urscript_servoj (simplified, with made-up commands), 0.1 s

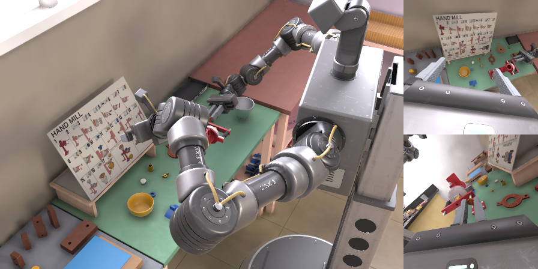R joints 60 57 -104 97 12 40 -100, 483 -181 830, 14 99 -10, 91 -17 -38, 15. L joints 122 67 -94 131 -59 1 -55, 511 272 1116, 60 -45 -66, -60 -80 0, 110. Torso joints 665. Base. Camera 37 1094 1908, 27 -71 -65, -93 -36 0
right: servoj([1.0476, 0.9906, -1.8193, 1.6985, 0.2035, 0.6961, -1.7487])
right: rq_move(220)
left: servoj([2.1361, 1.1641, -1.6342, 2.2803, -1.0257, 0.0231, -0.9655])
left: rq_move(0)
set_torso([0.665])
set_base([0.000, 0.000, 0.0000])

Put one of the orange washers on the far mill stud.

right: servoj([1.0472, 0.9850, -1.8184, 1.7012, 0.2023, 0.6875, -1.7494])
right: rq_move(240)
left: servoj([2.1357, 1.1646, -1.6344, 2.2796, -1.0253, 0.0233, -0.9666])
set_base([0.000, 0.000, -0.0001])
